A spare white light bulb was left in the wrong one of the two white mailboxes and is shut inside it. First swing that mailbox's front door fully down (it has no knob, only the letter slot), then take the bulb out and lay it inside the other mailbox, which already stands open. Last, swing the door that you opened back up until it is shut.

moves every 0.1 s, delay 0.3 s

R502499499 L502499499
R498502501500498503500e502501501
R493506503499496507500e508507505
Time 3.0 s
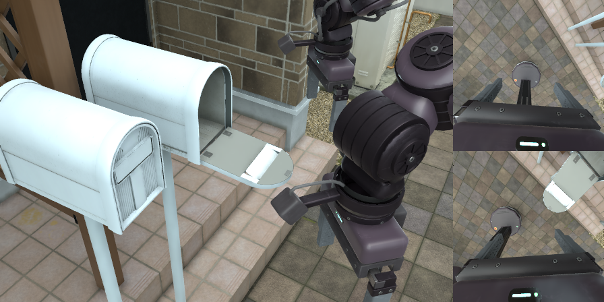C539 R548632444500600500477500597110e622559464 L537620335500600500477500597110e599550289

R489510505497493511500e512515512 L502500499
R485513506496491514500
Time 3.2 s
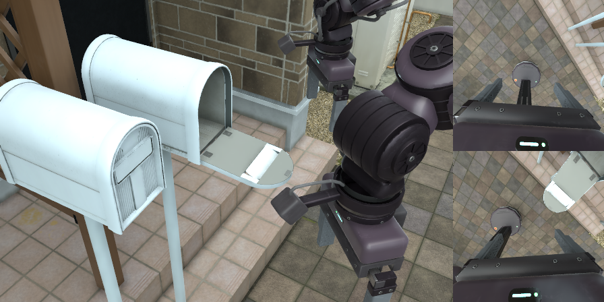C539 R548632444498600500476499597110e622560464 L537620335500600500477500597110e599550289

R482514506497491516500
R481515505498491516500
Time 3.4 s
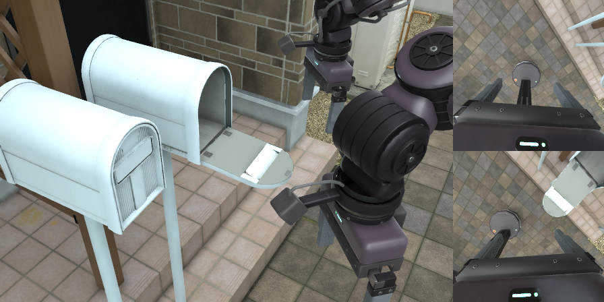C539 R546634445493600499473500596110e624561465 L537620335500600500477500597110e599550289

R480514503499491516500
R479513502500491516500
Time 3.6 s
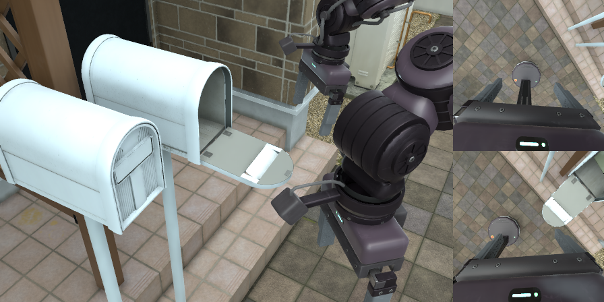C539 R541638447480598494465499594110e629568471 L537620335500600500477500597110e599550289

R477512501501490516500
R476512499502490516500
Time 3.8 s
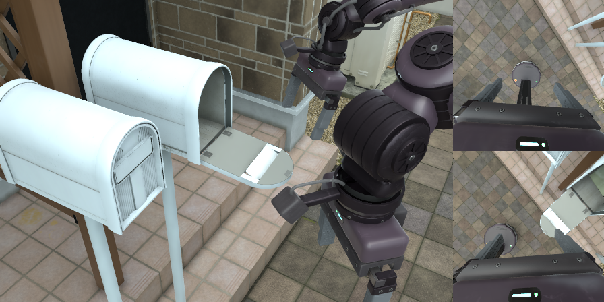C539 R536642448469595490458496591110e631573473 L537620335500600500477500597110e599550289

R474511498503491516500
R472510497505491515500
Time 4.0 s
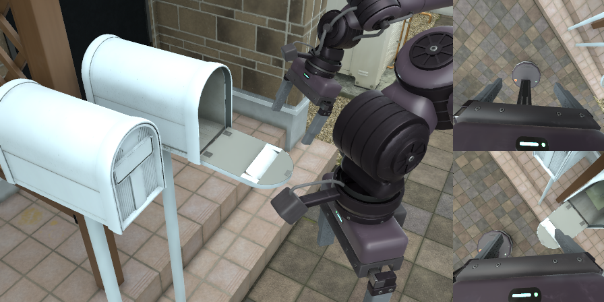C539 R531644448459590488452490587110e633577475 L537620335500600500477500597110e599550289

R470509495507491515500
R468508493508491514500
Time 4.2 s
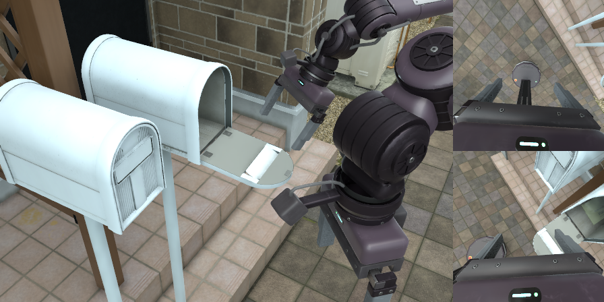C539 R526647448451586486449485585110e633579476 L537620335500600500477500597110e599550289

R467507491509491513500
R467506490511491512500
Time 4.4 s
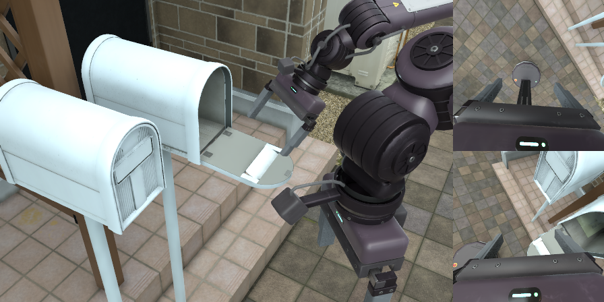C539 R518649446441579486445473579110e630582478 L537620335500600500477500597110e599550289

R467504489513491511500
R466502488514492510500
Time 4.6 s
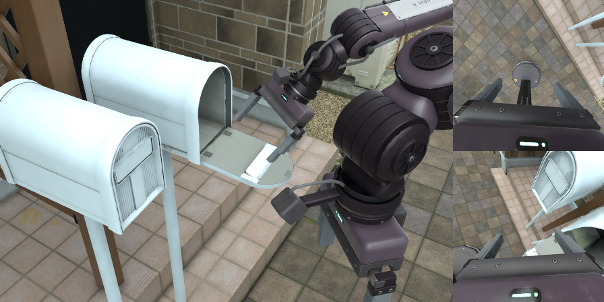C539 R510651445434574486442462573110e625585480 L537620335500600500477500597110e599550289

R466500487514492509500e463518505
R467500486515493508500
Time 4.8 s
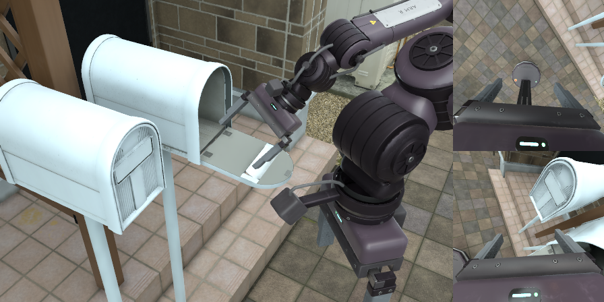C539 R503652442429569488441451564110e619588482 L537620335500600500477500597110e599550289

R468499485516494507500
R468497485516494507500
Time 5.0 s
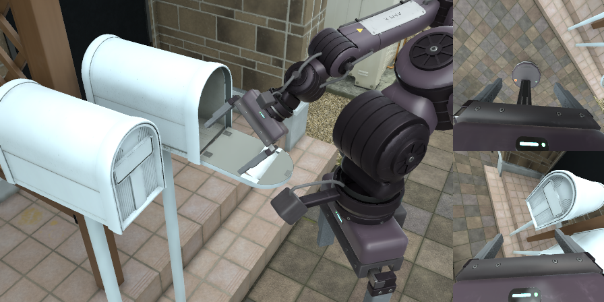C539 R495653439425565491441441555110e611592483 L537620335500600500477500597110e599550289

R473497487514494505500
R480497489511496504500
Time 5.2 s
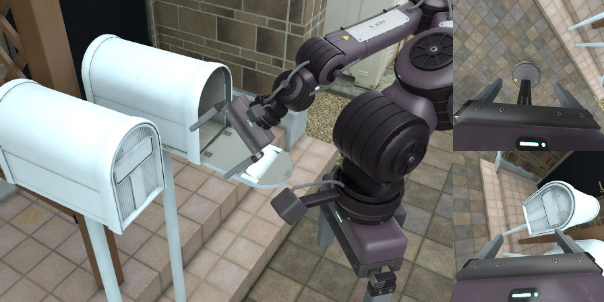C539 R487653436422562495442431544110e603599483 L537620335500600500477500597110e599550289

R488497492507498503500
hold
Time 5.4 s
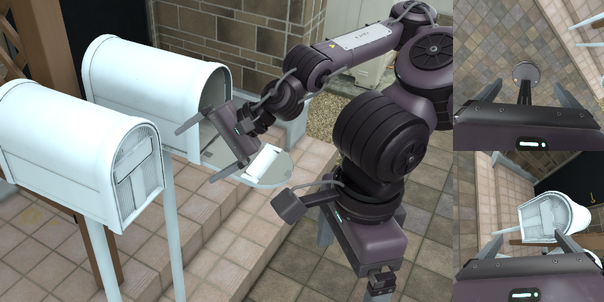C539 R480653433420559497444425534110e596608483 L536620335500600500477500597110e599550289

hold
hold
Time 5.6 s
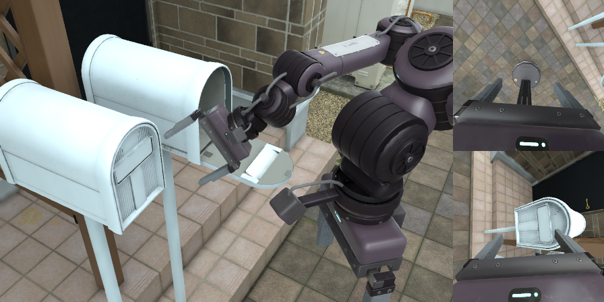C539 R477652432418558499445422528110e592613482 L536620335500600500477500597110e599550289

hold
hold
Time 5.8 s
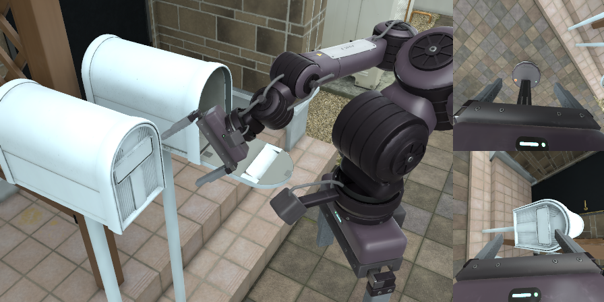C539 R477652431418557500445421528110e592614482 L537620335500600500477500597110e599550289

hold
R502498498
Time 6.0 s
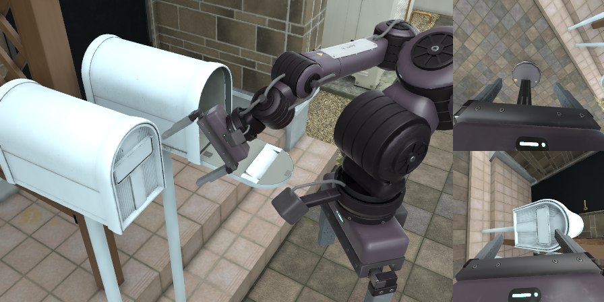C539 R477652431418557500445421528110e592614482 L537620335500600500477500597110e599550289

hold
hold
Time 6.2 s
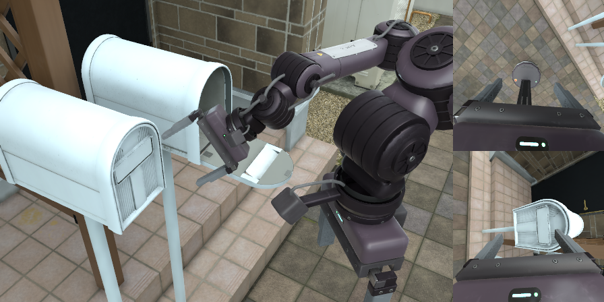C539 R477652431418557500445421528110e592614482 L537620335500600500477500597110e599550289

hold
hold
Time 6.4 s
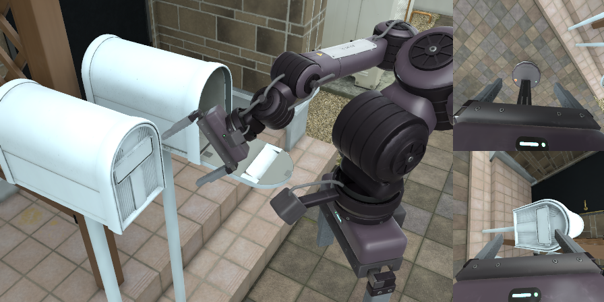C539 R477652431418557500445421528110e592614482 L536620335500600500477500597110e599550289

R491510500
R480522501
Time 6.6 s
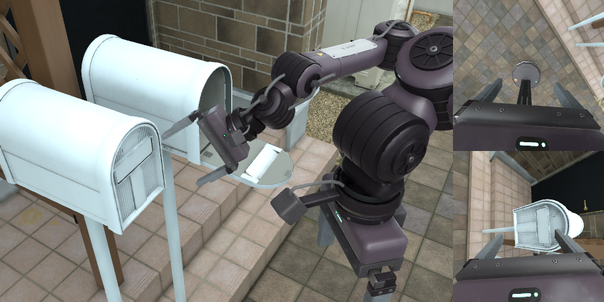C539 R477652431418557500445421528110e592614482 L537620335500600500477500597110e599550289

R473529501499501499500
R471530502
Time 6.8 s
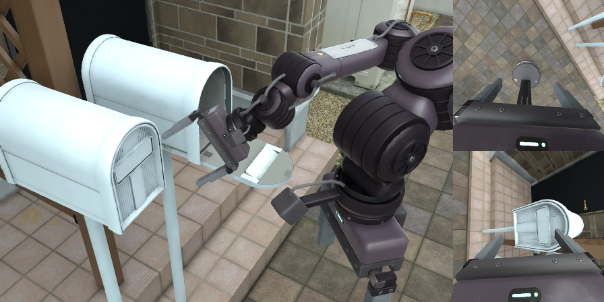C539 R477652431418557500445421528110e592614482 L537620335500600500477500597110e599550289

R476526503499501500500
R482519505500501500500
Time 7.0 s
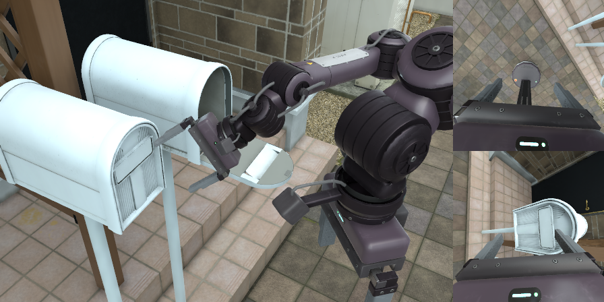C539 R469660432418558500445422529110e587622479 L537620335500600500477500597110e599550289

R486515507501501500500
R487513507501501500500
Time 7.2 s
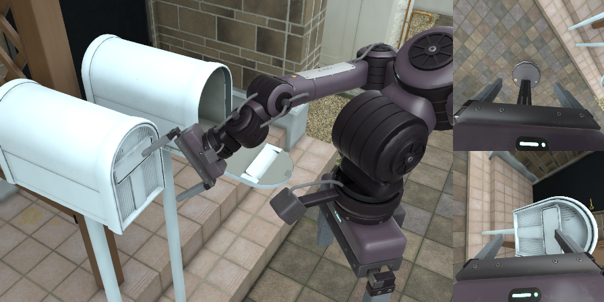C539 R463667432419558500444423530110e583627477 L536620335500600500477500597110e599550289

R489512507
R490511506500501499500
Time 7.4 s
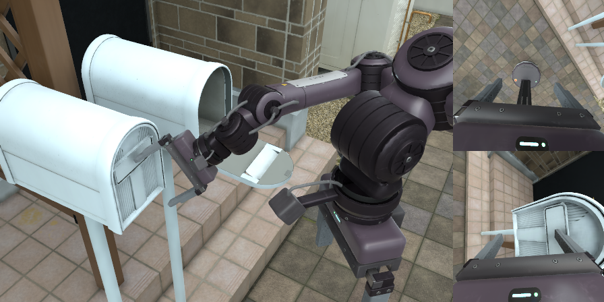C539 R459670434419559500444423530110e582630475 L537620335500600500477500597110e599550289

R491510505499501498500
R493509503
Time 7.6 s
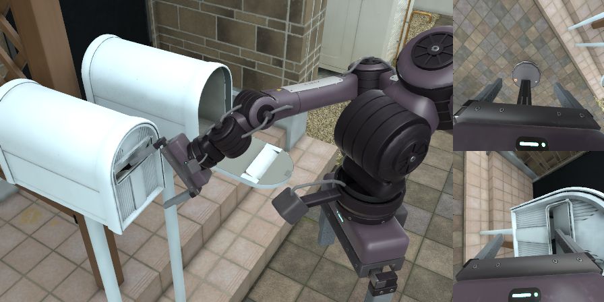C539 R457673436419559501444423530110e580632473 L537620335500600500477500597110e599550289

R500506500500498503500
R506503497501497507500
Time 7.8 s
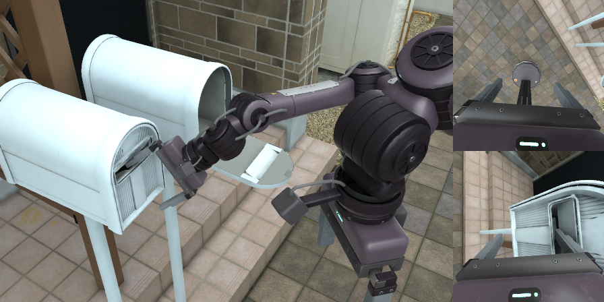C539 R454676437420560501443424531110e578634472 L537620335500600500477500597110e599550289

R510501496503497511500
R512503494505497513500
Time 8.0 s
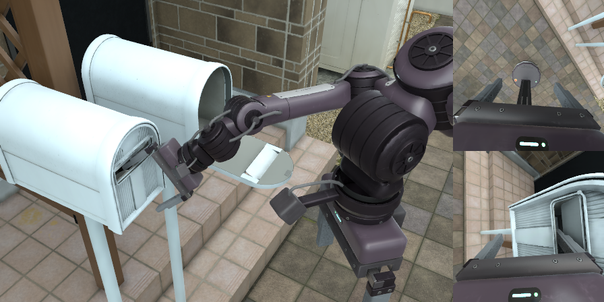C539 R453678437419559500444423531110e579634472 L536620335500600500477500597110e599550289

R514504493507498514500
R513504494508499515500
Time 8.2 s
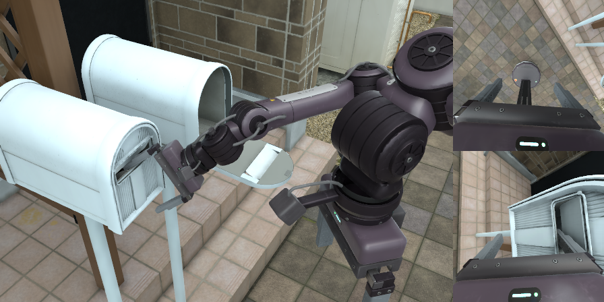C539 R453677437416554500448420529110e580634473 L536620335500600500477500597110e599550289

R512503493508500514500 L500500499
R513502492508501513500
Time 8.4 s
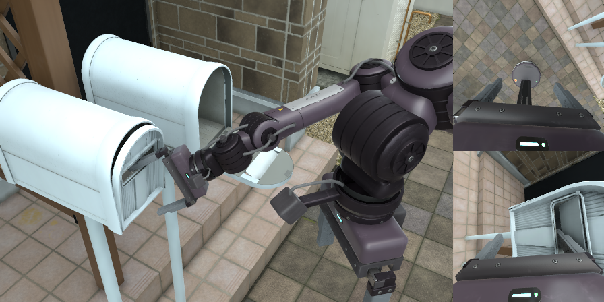C539 R456678436411545500457413524110e583633475 L537620335500600500477500597110e599550289

R521501488506501511500
R530501483505501508500
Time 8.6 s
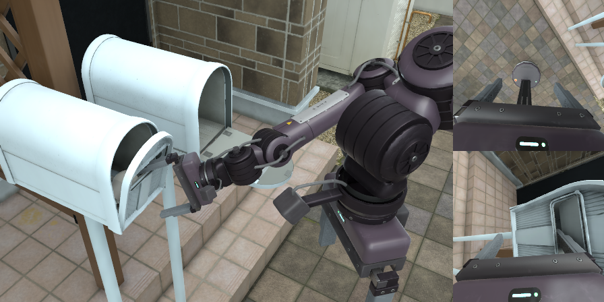C539 R459679434405532502469407517110e586634476 L537620335500600500477500597110e599550289

R534504481504502505500
R535507480502503503500
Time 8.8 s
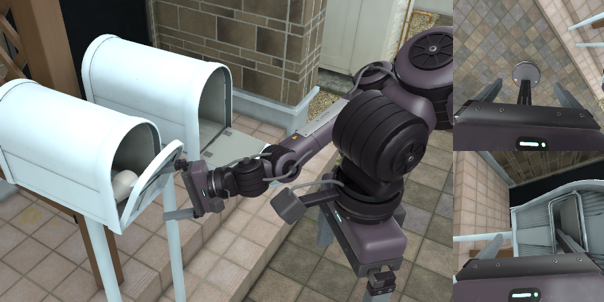C539 R463680432403524504477404513110e587636476 L536620335500600500477500597110e599550289

R534514481500503500500
R530521482499503498500e500515493
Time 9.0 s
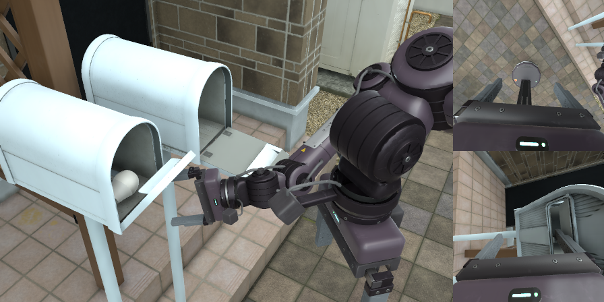C539 R468681429402521505480403510110e588636476 L536620335501600500477500597110e599550289

R525527485498503496500
R522530486497502495500
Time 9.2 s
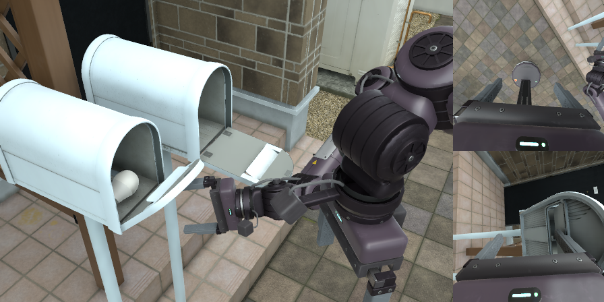C539 R477684424402520508481402510110e589640475 L537620335500600500477500597110e599550289

R522533487497501494500
R522534488498501494500
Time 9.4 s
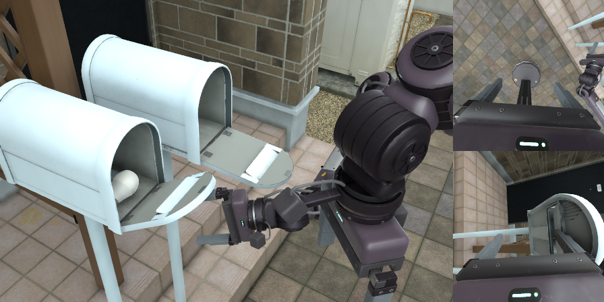C539 R482689422403522510479403512110e589642474 L537620335500600500477500597110e599550289

R521534489498501495500
R519534489497501495500
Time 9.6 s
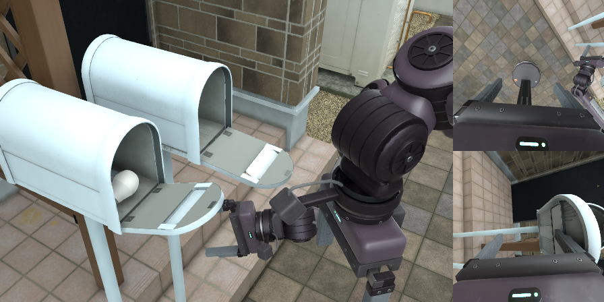C539 R487698419405528510474405515110e590647472 L536620335500600500477500597110e599550289

R517529490497501494500
R515525491498501495500
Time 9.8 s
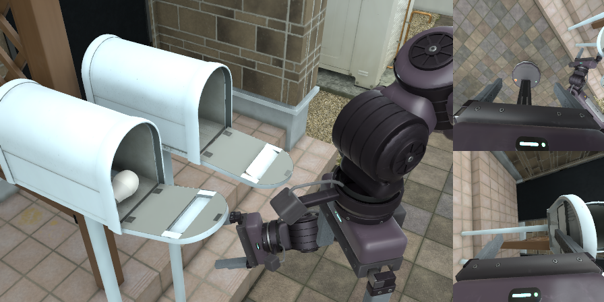C539 R491704417406531511470406516110e591649471 L537620335500600500477500597110e599550289

R511519493498501496500
R508514495499500497500
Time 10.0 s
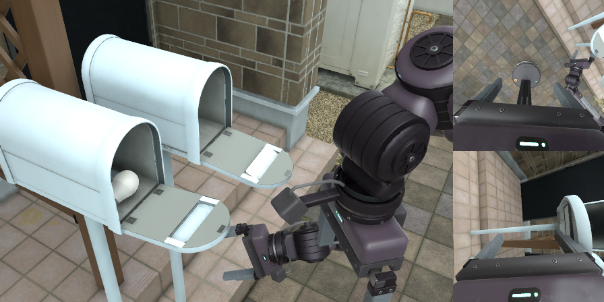C539 R495713415408537510466408519110e592654468 L537620335500600500477500597110e599550289

R506511497499500497500
R505511497
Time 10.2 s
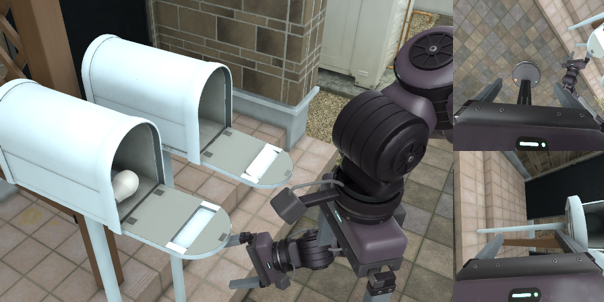C539 R498717413409540511463409521110e593656467 L536620335500600500477500597110e599550289

R503506498499501499500
hold
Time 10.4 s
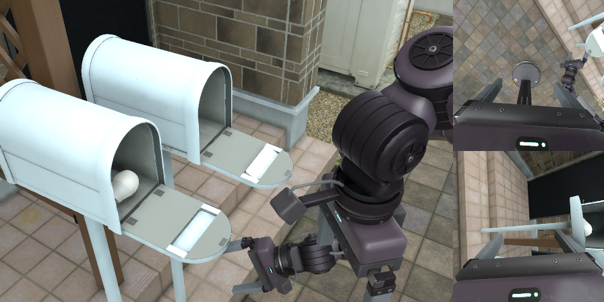C539 R499720413410542510461410521110e593656466 L536620335500600500477500597110e599550289

hold
hold
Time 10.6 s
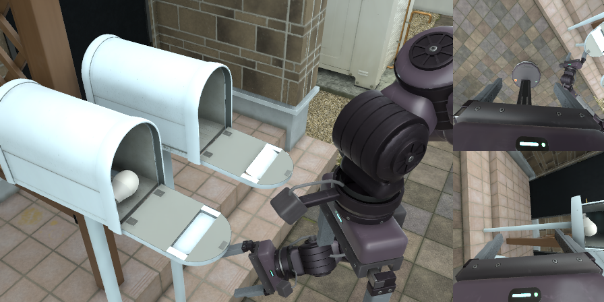C539 R499722412410542510460411522110e593657466 L537620335500600500477500597110e599550289

R506498490501495497500
R510496479500491494500
R510489469499488492500
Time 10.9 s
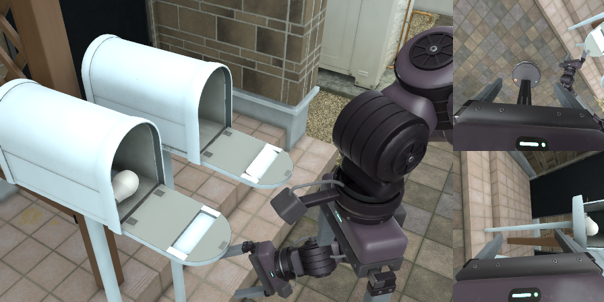C539 R499722412410543511460411523110e593657466 L537620335500600500477500597110e599550289

R508481464498487492500e493482510
R501470467498488494500e491480510
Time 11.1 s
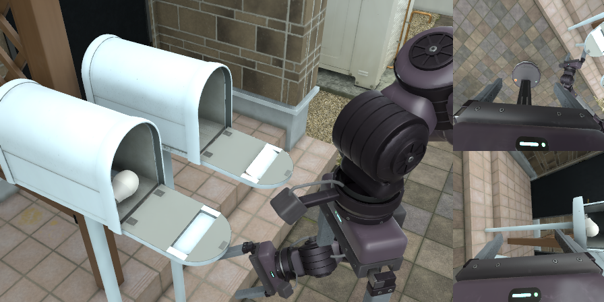C539 R501722409411546507456412520110e593655467 L536620335500600500477500597110e599550289

R494463475499490497496e492480509
R486456485500492499500
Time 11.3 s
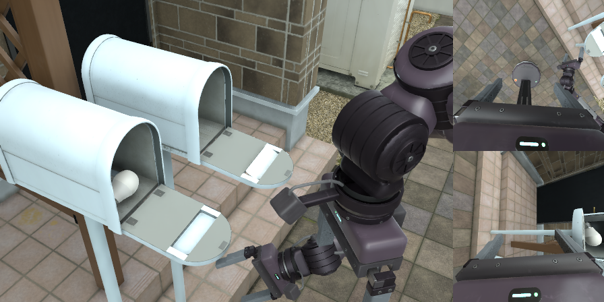C539 R503719402414551498449415516110e592651469 L537620335500600500477500597110e599550289

R480453495501495500487
R476453504501498501500
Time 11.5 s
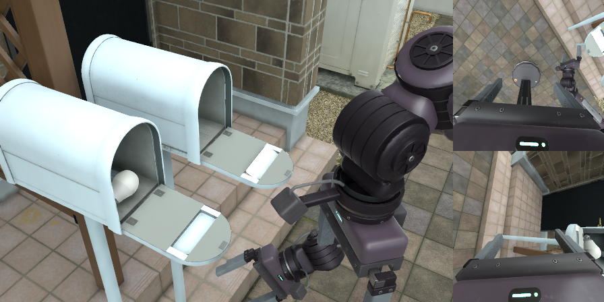C539 R502712396417554490445418513110e590647471 L537620335500600500477500597110e599550289

R475454511501499502490
R474456517502501502500
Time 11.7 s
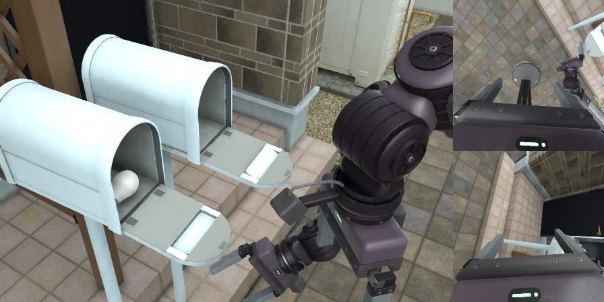C539 R500705393417555487444418510110e590645473 L536620335500600500477500597110e599550289

R474460522503503501489
R473467529504505498500
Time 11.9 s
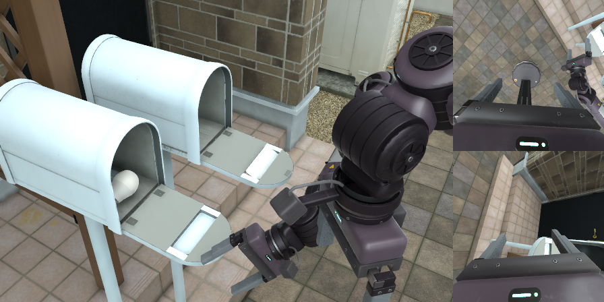C539 R493692395417554486445417509090e588638475 L536620335500600500477500597110e599550289

R472475535504506496490
R473483540504508494500
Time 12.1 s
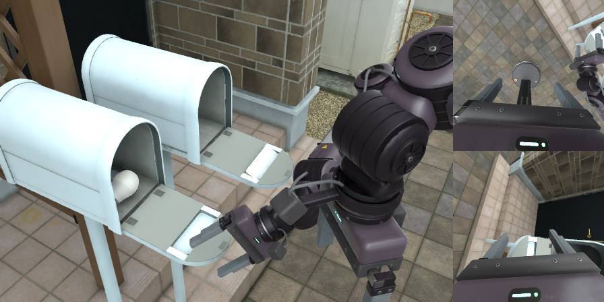C539 R487683399416553488446416508080e587635476 L537620335500600500477500597110e599550289

R475489544504510492500
R478492547504511490500
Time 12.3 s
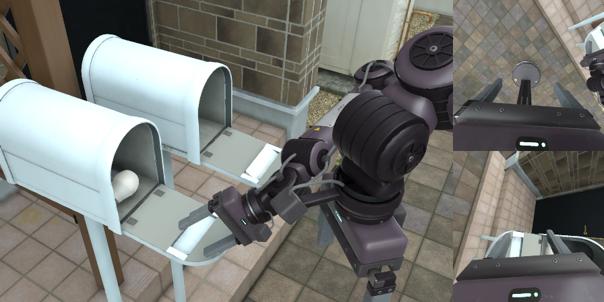C539 R480676406416554493445417508069e585634475 L537620335500600500477500597110e599550289

R481495546503511489500
R487496537502510490500
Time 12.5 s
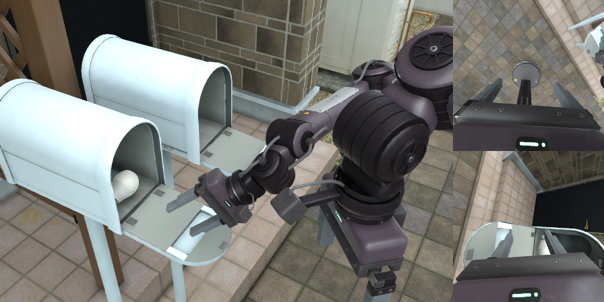C539 R474673415419558500442419509066e582635473 L537620335500600500477500597110e599550289

R493497527502508492500
R497497514
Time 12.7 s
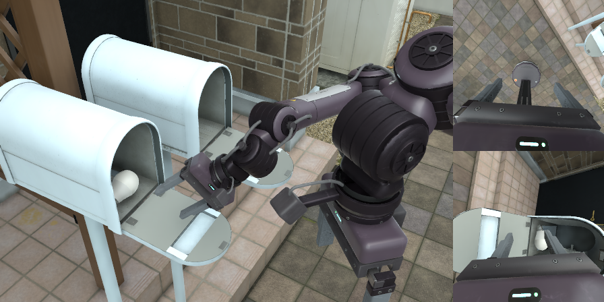C539 R468672426424565508437424512066e578636470 L536620335500600500477500597110e599550289

R501498504501501499500
hold
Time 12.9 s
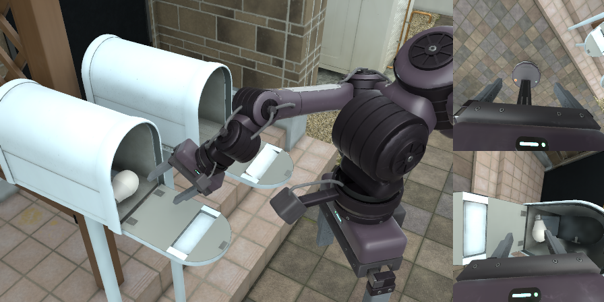C539 R466672432428569513433427516066e576637469 L536620335500600500477500597110e599550289

R502499499
R500500500500501499500
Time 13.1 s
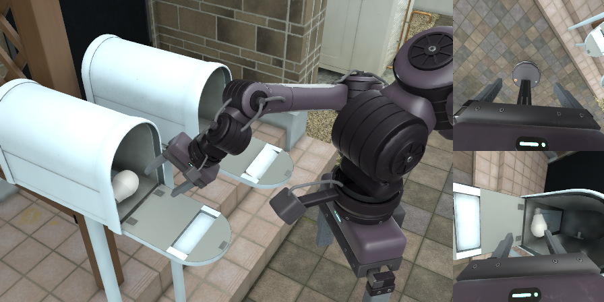C539 R464671436431571516431430517066e574637467 L536620335500600500477500597110e599550289

R495505504499504497500
R489511508498507495500
